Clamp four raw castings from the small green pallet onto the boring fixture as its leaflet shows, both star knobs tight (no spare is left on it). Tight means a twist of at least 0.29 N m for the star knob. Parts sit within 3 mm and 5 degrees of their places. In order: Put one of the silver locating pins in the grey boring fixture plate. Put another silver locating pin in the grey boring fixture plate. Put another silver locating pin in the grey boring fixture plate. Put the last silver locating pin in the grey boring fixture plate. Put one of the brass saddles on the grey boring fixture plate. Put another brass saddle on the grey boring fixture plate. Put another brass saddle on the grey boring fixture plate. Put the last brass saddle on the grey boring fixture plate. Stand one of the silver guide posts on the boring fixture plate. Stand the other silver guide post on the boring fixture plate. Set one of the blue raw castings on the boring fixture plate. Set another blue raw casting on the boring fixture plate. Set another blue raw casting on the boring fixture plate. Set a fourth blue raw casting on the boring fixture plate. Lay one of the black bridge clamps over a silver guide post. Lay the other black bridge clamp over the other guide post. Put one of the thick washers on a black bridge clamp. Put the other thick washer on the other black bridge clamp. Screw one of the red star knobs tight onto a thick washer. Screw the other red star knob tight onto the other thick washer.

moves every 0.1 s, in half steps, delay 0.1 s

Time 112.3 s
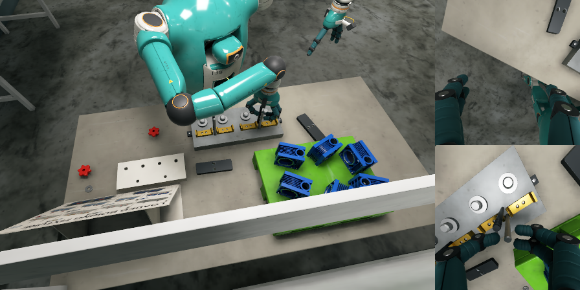C560 R538675384500600499594500465021t500480630i512519631m488517630e472624352 L607649457501600500417501444126t500575645i512426647m488426647e605589531

hold
Rm500501501
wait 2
R500480500
R500460500
R500448500
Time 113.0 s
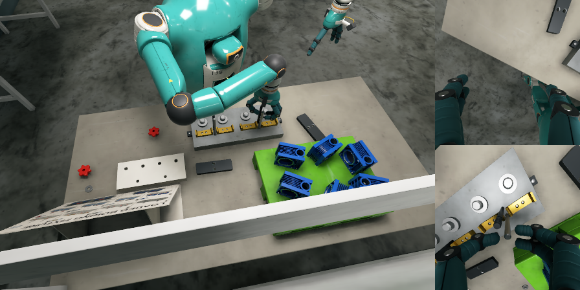C560 R538672384500600499594500465022t500480629i512519631m488519631e472623352 L607649457501600500417501444126t500575645i512426647m488426647e605589531

R500450500
R500466500
hold
hold
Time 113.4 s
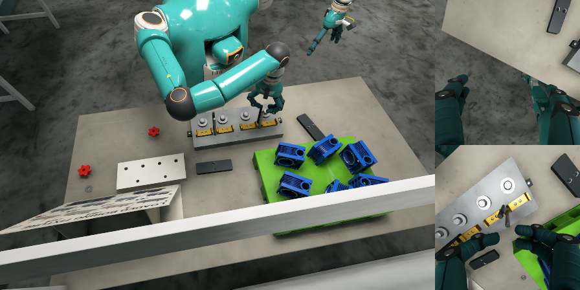C560 R538664384500600499594500465022t500480629i512519631m488519631e473618352 L607649457501600500417501444126t500575645i512426647m488426647e605589531

hold
Rt500498502i500502502m500502502
Rt500487511i500513511m500514511
Rt500469517i500533517m500534517
Rt500456514i500542514m500542514
Rt500463506i500537505m500536505
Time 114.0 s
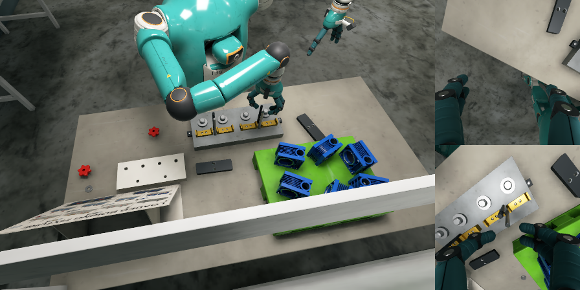C560 R538664384500600499594500465049t500466641i512533642m488533642e473618352 L607649457501600500417501444126t500575645i512426647m488426647e605589531

Rt500475499
Rt500488498i500513498m500513498
hold
Rt500498499
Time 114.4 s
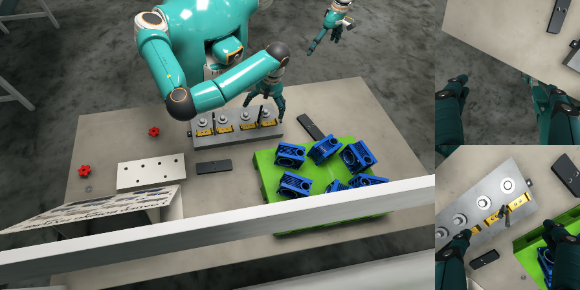C560 R538664384500600499594500465125t500427646i512570648m488570648e473618352 L607649457501600500417501444126t500575645i512426647m488426647e605589531

R503492493500498500500t500509500i500491500m500491500
R508480483t500512500i500488500m500488500
R518474462500498500500t500511499i500490499m500490499
R529478439501496502500t500501500i500502500m500502500
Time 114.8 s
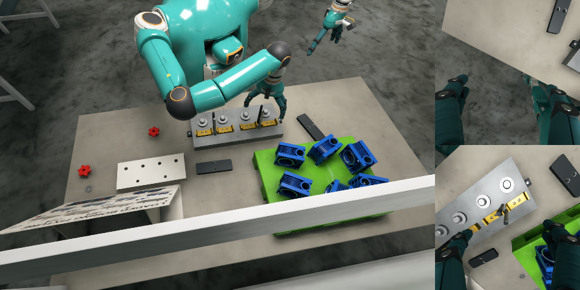C560 R539662382500600499594500465115t500433646i512565647m488565647e473617352 L607649457501600500417501444126t500575645i512426647m488426647e605589531

R537482422501494502500t500504501i500498501m500498501
R539486415500494500500t500499500i500497500m500497500
R541490414499494498500t500502499i500497499m500497499
R540494413499494498500t500501499i500498499m500498499
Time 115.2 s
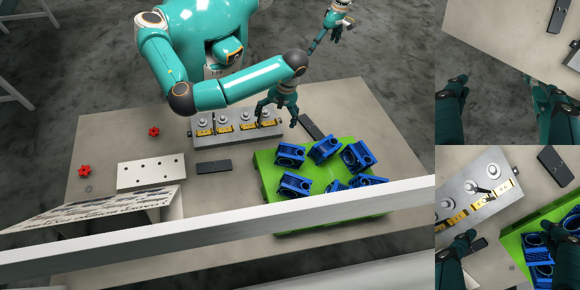C560 R547657367499600501595501469106t500438647i512562648m488562648e476614353 L607649457501600500417501444126t500575645i512426647m488426647e605589531

R541498414497494499500t500505500i500499500m500498500
R539504415497494499500t500501500m500499500
R536512428t500503501i500496501m500496501
R525520447499496498500t500498500i500500499m500501500
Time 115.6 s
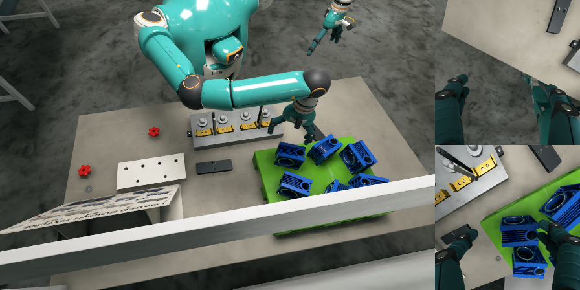C560 R556657348499600501596501473102t500441646i512560647m488559647e484612357 L607649457501600500417501444126t500575645i512426647m488426647e605589531

R514520471
R505510489i500502499
R501502497498500501500
hold
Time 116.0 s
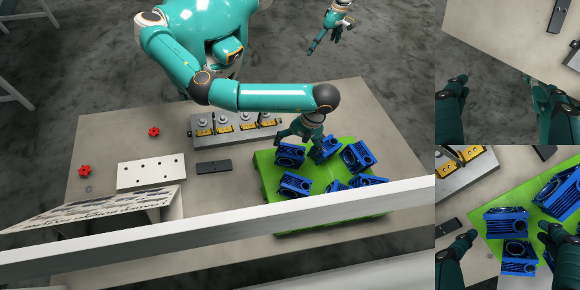C560 R559660341500600501597500475103t500439646i512559646m488560647e488612360 L607649457501600500417501444126t500575645i512426647m488426647e605589531

hold
hold
R500514500
R501528502499500498500
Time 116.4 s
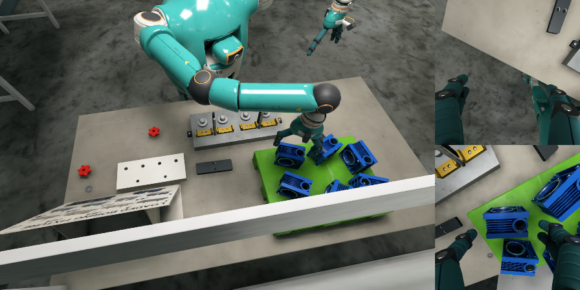C560 R559660341499600500597501475104t500439646i512560646m488560647e489612361 L607649457501600500417501444126t500575645i512426647m488426647e605589531

R501536502
R500538500t500505500i500495501m500497500e495514496
R500534500t500506500i500494501m500496500
R500524500m500496500
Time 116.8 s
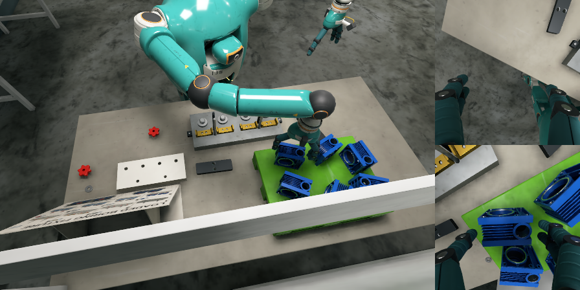C560 R559667341500600500597500475102t500440646i512559646m488560647e488615360 L607649457501600500417501444126t500575645i512426647m488426647e605589531

R500514500i500496500m500496500
R500506500i500496500m500496500
Rt500501500m500496500
Rt500503500i500496500m500496500
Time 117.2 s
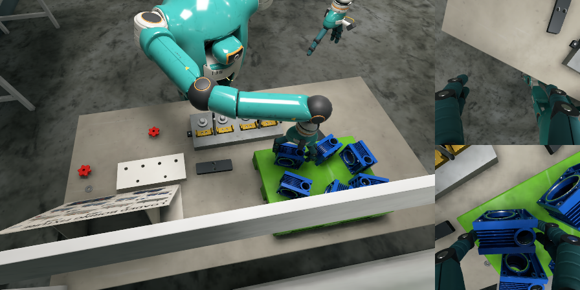C560 R559671341500600500597500475091t500445646i512552647m488554647e488617360 L607649457501600500417501444126t500575645i512426647m488426647e605589531

Rt500503500i500496500m500496500
Rt500504500i500496500m500496500
Ri500496500m500495500
Rt500499500i500501500m500495500
Rm500500499
Rt500514500i500490500m500491500
Rt500529497i500478498m500479499
Rt500540492i500470495m500470496
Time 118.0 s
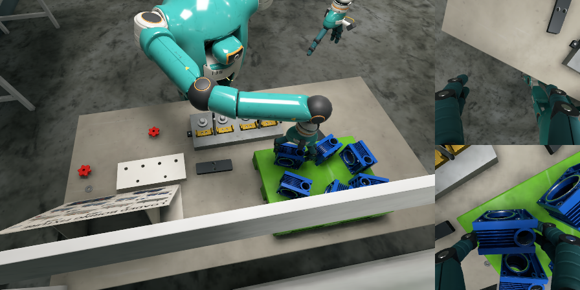C560 R559671341500600500597500475082t500449646i512548647m488548646e488617360 L607649457501600500417501444126t500575645i512426647m488426647e605589531

R501496502i500471496
R501482502500496500500t500540492i500469495m500468495
R501464502500488500500
R501452502500478500500
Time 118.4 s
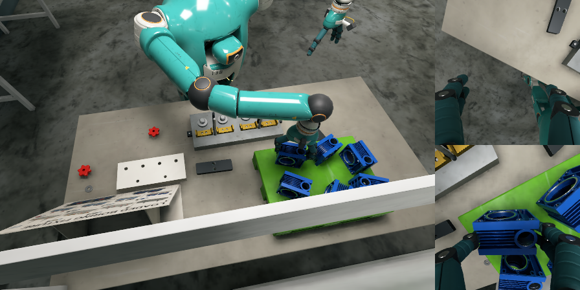C560 R560668341500600500597500477078t500451645i512546647m488546646e488617360 L607649456501600500417501444126t500575645i512426647m488426647e605589531

R502444503500468500500
R506442508500464500500
R508444516500462500500
R511450524500462500500
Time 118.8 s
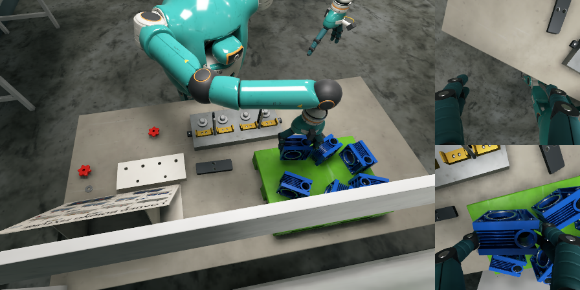C560 R560657342500600500600500501078t500451645i512546647m488546646e489611361 L607649457501600500417501444126t500575645i512426647m488426647e605589531

R516454530500462500500
R519462538501462502500
R520470544500462500500
R519482550500462500500
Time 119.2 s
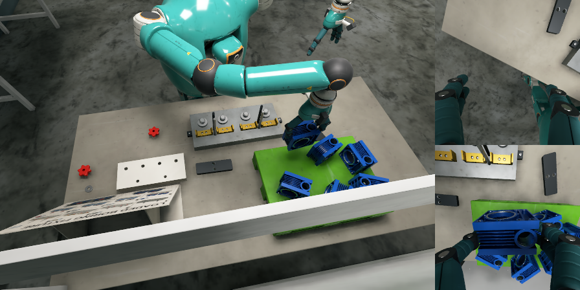C560 R564648350500600500595500530078t500451645i512546647m488546646e492605364 L607649457501600500417501444126t500575645i512426647m488426647e605589531

R517490554500462500500
R512500554500464500500e507496507
R509508557500464500500e505500504
R504514555500462500500e503508501
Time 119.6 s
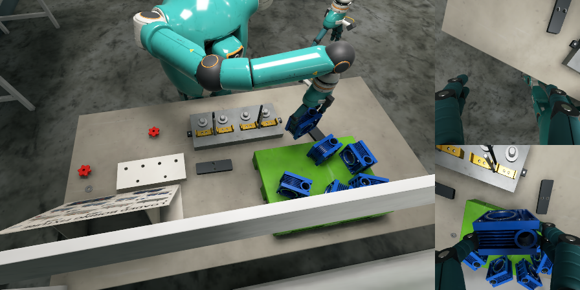C560 R567646361500600500583500555078t500451645i512546647m488546646e495604366 L607649457501600500417501444126t500575645i512426647m488426647e605589531

R500520553500462500500e501514497
R496520551500462500500
R490524550501462502500
R485524549501462502500
